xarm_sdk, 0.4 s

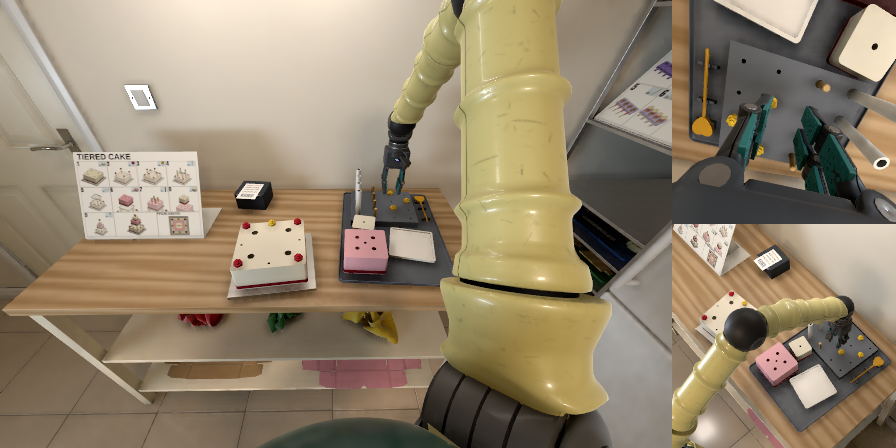R 652 -715 138, 0 1 -100, 66 75 1, 37. Base. Head -37 38. Camera 119 -53 616, 62 -48 -62, -61 -80 0
arm.set_servo_cartesian([652.0, -714.5, 137.7, 179.6, 0.0, 138.9])
arm.set_gripper_position(283)
base.move(0.0, 0.0, 0.0)
head.move(-37.3, 38.3)

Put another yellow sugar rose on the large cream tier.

arm.set_servo_cartesian([645.7, -739.6, 82.4, 179.8, 0.3, 138.9])
head.move(-37.2, 38.3)
